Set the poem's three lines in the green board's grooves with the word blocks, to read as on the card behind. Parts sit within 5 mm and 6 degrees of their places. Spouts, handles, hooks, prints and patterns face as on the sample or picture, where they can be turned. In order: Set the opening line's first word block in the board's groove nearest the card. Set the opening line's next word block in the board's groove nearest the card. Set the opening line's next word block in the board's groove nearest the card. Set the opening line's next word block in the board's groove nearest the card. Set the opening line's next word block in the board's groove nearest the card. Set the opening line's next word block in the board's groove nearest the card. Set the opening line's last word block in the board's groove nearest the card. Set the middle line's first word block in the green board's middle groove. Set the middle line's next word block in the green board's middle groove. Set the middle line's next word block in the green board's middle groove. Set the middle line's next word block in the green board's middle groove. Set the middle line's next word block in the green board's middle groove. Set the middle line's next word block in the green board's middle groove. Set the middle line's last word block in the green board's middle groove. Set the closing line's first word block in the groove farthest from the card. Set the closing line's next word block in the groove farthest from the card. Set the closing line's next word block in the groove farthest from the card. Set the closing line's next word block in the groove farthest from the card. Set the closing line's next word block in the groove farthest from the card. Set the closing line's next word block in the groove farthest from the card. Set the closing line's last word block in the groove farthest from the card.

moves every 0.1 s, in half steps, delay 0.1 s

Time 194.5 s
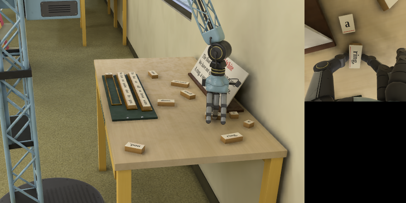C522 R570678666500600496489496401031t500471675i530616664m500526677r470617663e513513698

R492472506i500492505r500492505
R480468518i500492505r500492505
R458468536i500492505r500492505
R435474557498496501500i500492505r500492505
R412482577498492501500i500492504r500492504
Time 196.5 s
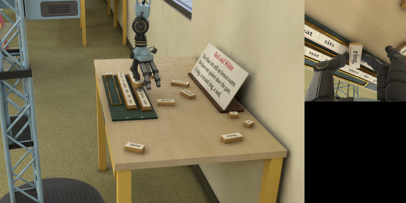C522 R484668740503600497568495427031t500471675i530595676m500526677r470595676e486483741

R393502593501432502500
R398502589500430500500e411504588
R399500586502426499500e415502575
R405500581502428499500e420502563
R419500569501438502500e421502556
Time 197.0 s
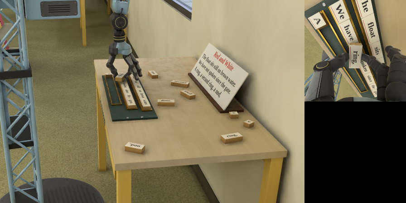C522 R455668766505600500599495487031t500471675i530595676m500526677r470595676e459484768

R438500554500452500500e431500544
R462500531500470500500e457500525
R482500514500486500500e482500512
R497498504501496502500
hold
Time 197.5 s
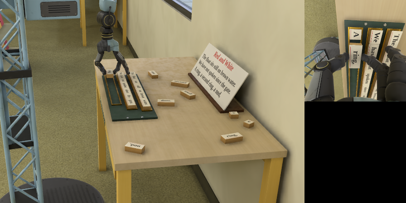C522 R443668776505600501598495518031t500471675i530595676m500526677r470595676e449484775

hold
R500500500500500500500
hold
R502502499
R502508499500498500500
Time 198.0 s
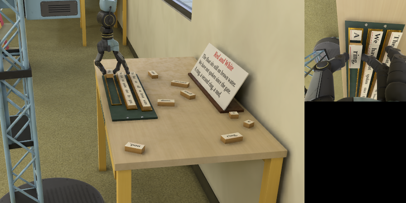C522 R443668776504600501598496518031t500471675i530595676m500526677r470595676e449484774

R502516499
R499522503
R499522503
R498520505
R500518504
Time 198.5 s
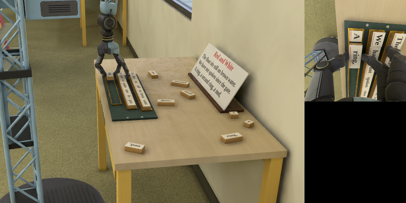C522 R443673777504600501598496519031t500471675i530595676m500526677r470595676e450489776

R499514503
R498512501
R500510500
R500508500
hold
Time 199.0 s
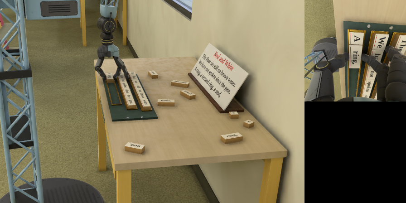C522 R443676777504600501598496519031t500471675i530595676m500526677r470595676e451492777

hold
Rt500505499m500492498
Rt500501500m500498500
Rt500499500m500501500
hold
Rt500499500
R500502500t500499500m500501500
R502500499t500499500
R502494499t500499500
R502484499t500499500m500501500
R502474499
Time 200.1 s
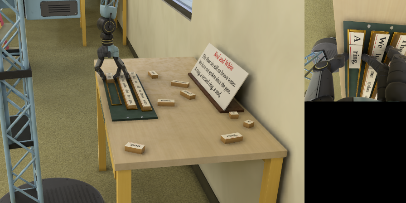C522 R443676777504600501598496519036t500469675i530595676m500528677r470595676e451491776

R504468495
R517466482i500511494m500501500r500511494
R536470465i500520489r500517491
R561478440500502500500t500499500i500520488m500501500r500523486
R579488423500504500500i500517488r500516489
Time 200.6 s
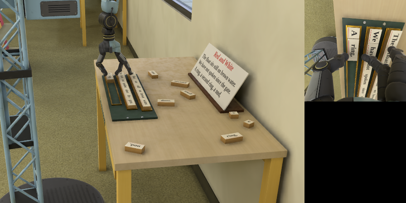C522 R448668773504600501598495519037t500469675i530609669m500529678r470608670e457483770

R593494411500508500500i500511491m500501500r500510492e593494423
R599494406500512500500i500508494r500505496e592494414
R603494404500516500500r500505496e594494404
R603494404501520502500i500502498r500505496e593494394
R607496404503524501500r500503497
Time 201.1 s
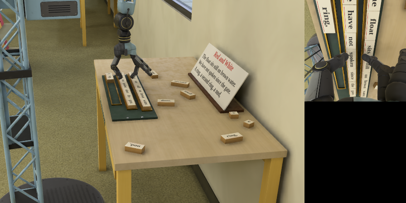C522 R472666750504600501599495509039t500468675i530624657m500530678r470622660e481482746

R609498403502526499500
R611498402502530499500
R611498402502534499500r500501499
R612498404502540499500
R613498406502542499500
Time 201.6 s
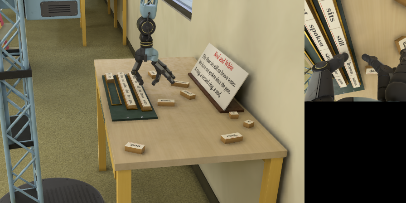C522 R500666725505600501598496483039t500468675i530624657m500530678r470624657e498481717

R611498406502546499500
R613500406502550499500
R614500407501554497500
R615500409503558496500
R616500411503562496500
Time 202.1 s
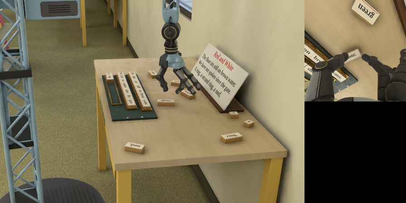C522 R529666700506600501582496442039t500468675i530624657m500530678r470624657e505483697

R616504411503564496500
R617506413502568495500
R617508413500572496500
R617508413500576496500
R616510415499580494500
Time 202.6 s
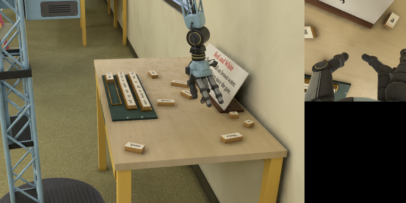C522 R556667680508600499540496408039t500468675i530624657m500530678r470624657e508491693

R614510421499582494500
R610510425499580494500
R604510431497576495500
R595510436496572493500
R587508442496568493500
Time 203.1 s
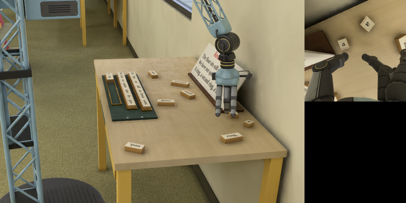C522 R587669658507599493464496407039t500468675i530624657m500530678r470624657e513518700

R579506449497564495500
R563506457496552497500
R540504474496534497500
R518502488498516496500
R506498494
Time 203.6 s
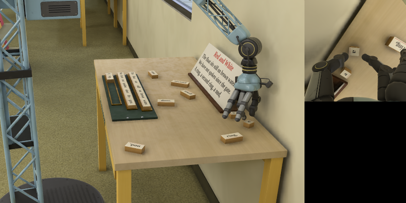C522 R602671647505599487428495431039t500468675i530624657m500530678r470624657e514534697

R502500495499502498500
hold
hold
R498508501t500497500m500503500
R498518501t500496500m500504500
